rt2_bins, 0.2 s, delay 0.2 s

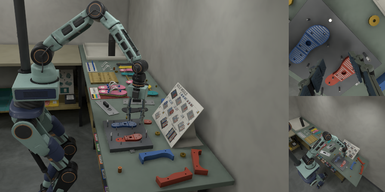R 491 -233 842, -5 -9 -100, 87 -48 0, 55. Base. Camera 169 -1477 1559, 25 87 -41, 97 -24 8

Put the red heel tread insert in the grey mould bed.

0 138 140 129 124 129 171 153 128 128 128
